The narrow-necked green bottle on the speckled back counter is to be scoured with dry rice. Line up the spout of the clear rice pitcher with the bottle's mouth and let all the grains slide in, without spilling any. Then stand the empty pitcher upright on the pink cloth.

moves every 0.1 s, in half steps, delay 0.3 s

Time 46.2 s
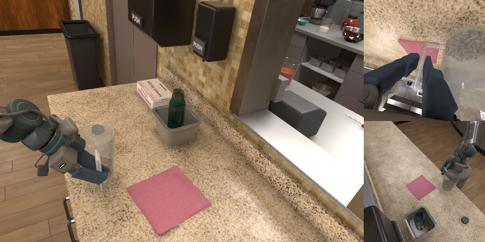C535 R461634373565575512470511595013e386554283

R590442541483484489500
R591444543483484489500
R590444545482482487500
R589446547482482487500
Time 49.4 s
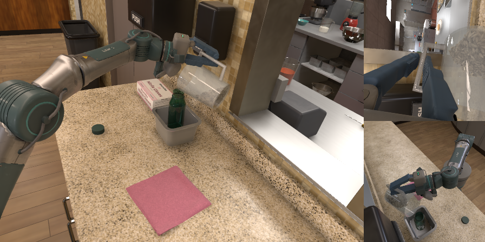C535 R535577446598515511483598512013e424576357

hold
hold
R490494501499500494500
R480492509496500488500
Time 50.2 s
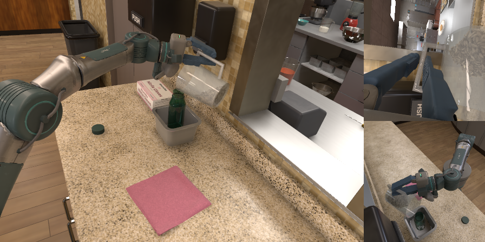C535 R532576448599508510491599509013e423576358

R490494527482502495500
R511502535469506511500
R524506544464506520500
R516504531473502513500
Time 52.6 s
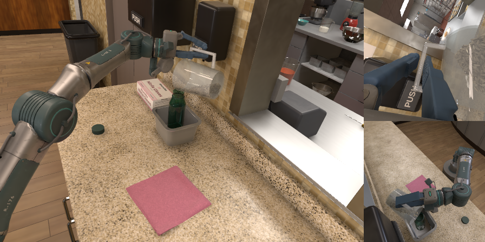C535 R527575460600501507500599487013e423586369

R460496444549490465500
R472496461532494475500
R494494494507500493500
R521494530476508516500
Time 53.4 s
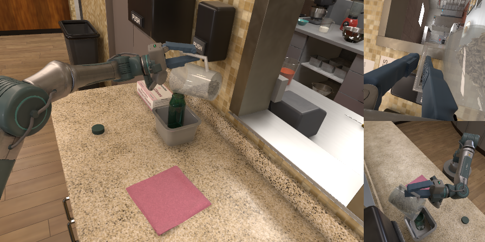C535 R522574453598484509515599506013e419577361

R516502520475502513500
R502496501492500502500
R484486476513496487500
R470484462528492478500
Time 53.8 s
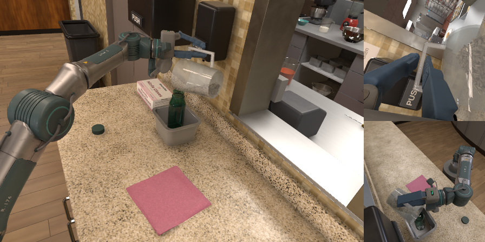C535 R528576462600504506497598481013e424591373

R463482450536490473500
R460488444544490468500
R459494441549490465500
R469498459534492472500
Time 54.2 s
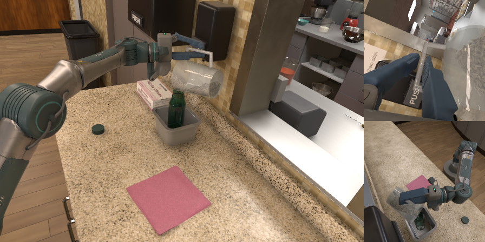C535 R523573456599489511511599497013e420579362

R490496486512498489500
R517494522483508513500
R534496548461512528500
R526494540466508524500
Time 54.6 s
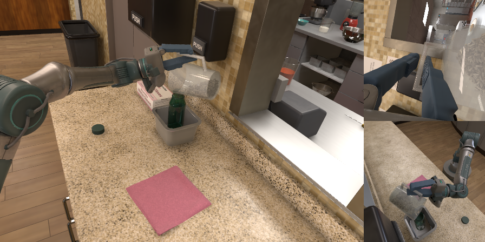C535 R517573449594469512528594520013e417573356

R511492516
R501492498496498500500
R499492494
hold
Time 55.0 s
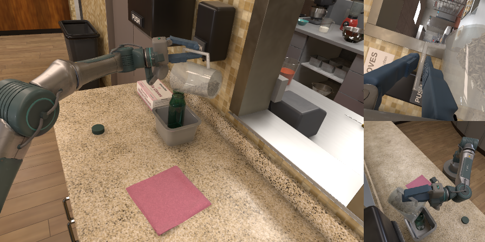C535 R522573456598486510514599500013e419579362

hold
hold
hold
R512500515483504508500
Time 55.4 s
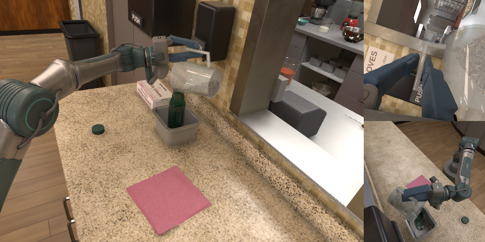C535 R522573456598486511515599500013e419579362

R525504532465508518500
R529508544459508524500
R516502527473504513500
R501492503493500500500
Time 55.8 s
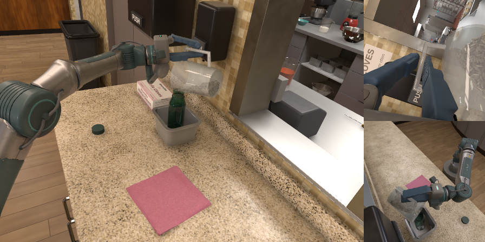C535 R524574459599494509507599488013e421584367

R484482473513496487500
R470480457528492478500
R463482450536488473500
R462490445544486468500
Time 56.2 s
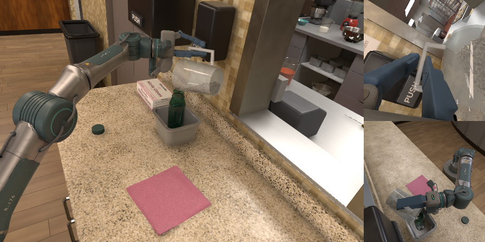C535 R526574462600497508504598481013e423588370

R460494439549486465500
R471496456535490475500
R488494485514498490500
R517494522483508513500
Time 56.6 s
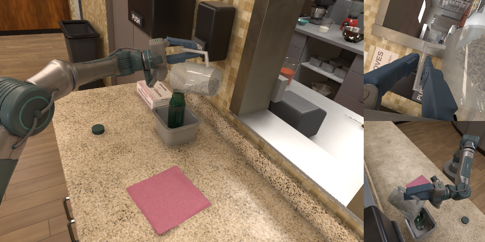C535 R518573452595472514526596511013e418574357

R537498550458514528500
R541498555452514534500
R537502547457510530500
R530504538462508526500
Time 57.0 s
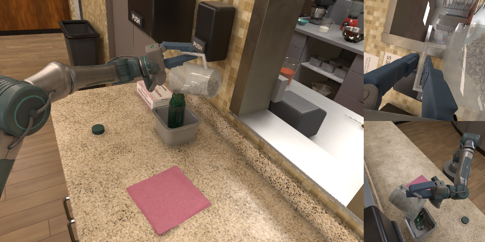C535 R520573454597479512521598503013e419577360

R518502523473506516500
R505500508490502505500
R487490483509496489500
R474482460526492478500
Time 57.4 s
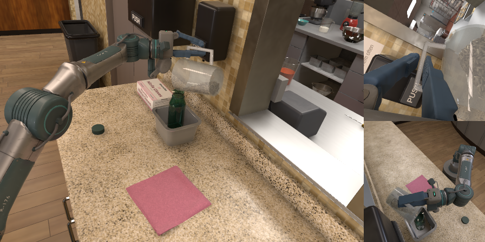C535 R526575463600501507501597477013e424591373

R466482450535490475500
R462488445543488470500
R458494440549486465500
R466496452540488471500
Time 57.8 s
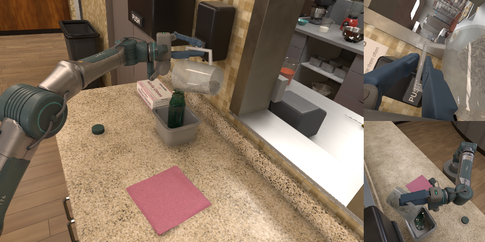C535 R522572458599487511514599492013e420580363

hold
R514496516489506507500
R535498546462514526500
R542498557452514534500
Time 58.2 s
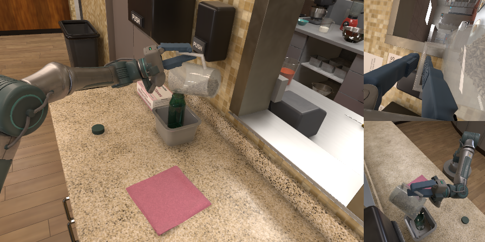C535 R516572450593467514531594518013e417573356

R535502549456512532500
R532504539460510526500
R522504526472506518500
R508500510486500508500
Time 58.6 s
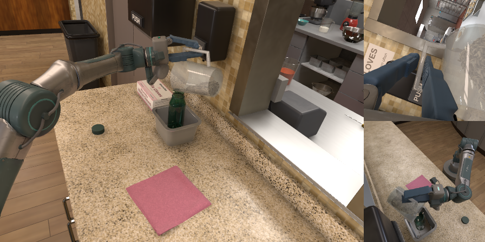C535 R523573460599490509511599489013e421583366

R491490485505496492500
R475482465523494482500
R467484455534490476500
R461488449540488471500
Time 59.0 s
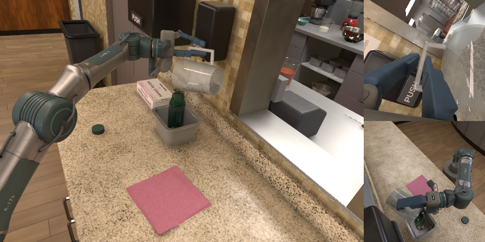C535 R526574463600498508504598478013e423589371

R459492438549486465500
R464496449543488470500
R480494471522494483500
R507494507495504504500
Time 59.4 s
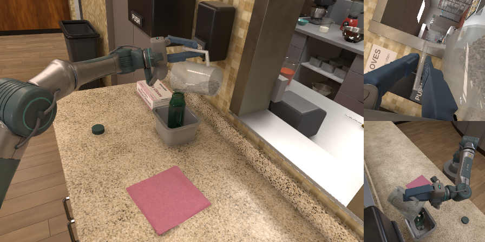C535 R518572453596474513525597507013e418575358

R532496539467512522500
R541498555454514532500
R538504552454512532500
R533504542460510526500
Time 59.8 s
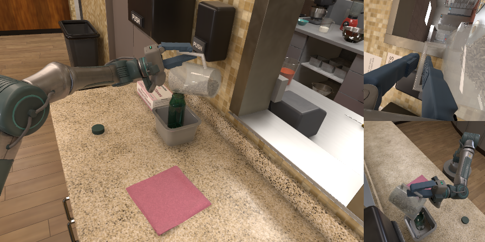C535 R518572453596475512525597507013e418576359

R524504529468508520500
hold
R494494491502498497500
R477484469520494484500
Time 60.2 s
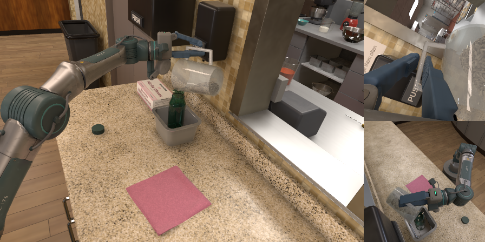C535 R526574463600499507503597478013e423590372

R467482455531490477500
R463486450539488472500
R459492441548486466500
R462494445545486467500
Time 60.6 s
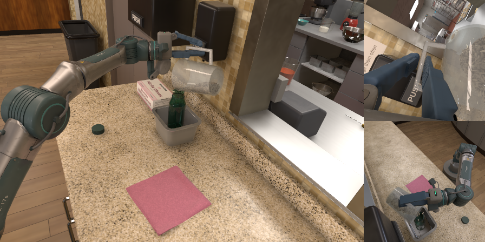C535 R522573459599489511512599489013e420581365

R476494466527492479500
R503494499501502498500
R528496534473512521500
R541498555456516532500
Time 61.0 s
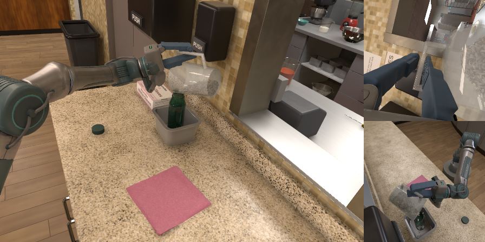C535 R515572450593466514531593517013e417573356

R538502552454514532500
R534506543458510528500
R526504530466506521500
R514500516481502512500
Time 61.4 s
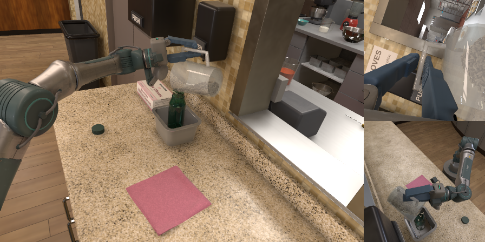C535 R521573458598484510516599495013e419578362

R498496496497500501500
R481486474516496486500
R469482459529492476500
R463484450537488471500
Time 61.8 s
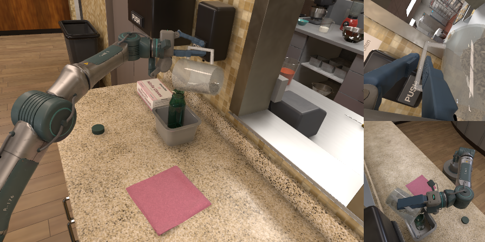C535 R526574463600499508503597477013e423590372

R459490441544486468500
R459494441548484466500
R474494462533490478500
R497496493508500495500
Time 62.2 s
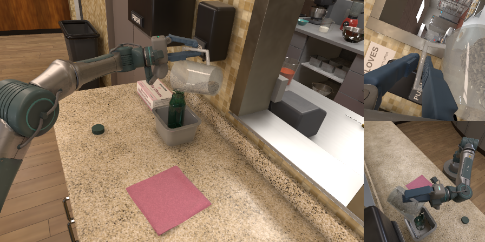C535 R519572455596477513523597502013e418576359

R524496529478510517500
R539498551457516530500
R539500553454514532500
R535506546458510528500
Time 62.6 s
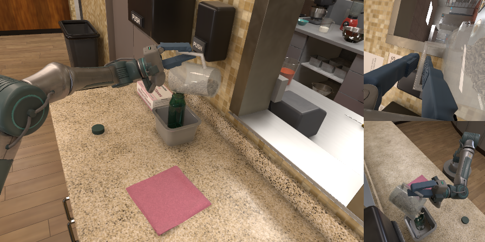C535 R517573453595472513527596510013e418575358

R528504534464508522500
R516500520477504514500
R502496501492500502500
R484488476512496489500
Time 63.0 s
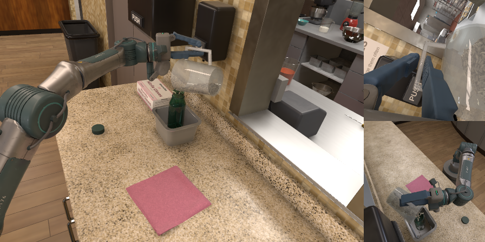C535 R525574463600497508505598479013e423588371

R472484458527492479500
R465482451536488473500
R459488445544486468500
R458494440549486465500
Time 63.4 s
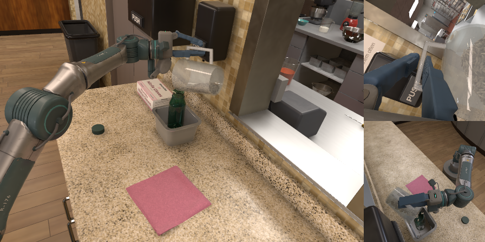C535 R523573460599490510511598485013e421583366

R470496457535488475500
R491496485514496490500
R519494522484508514500
R535496549461516528500
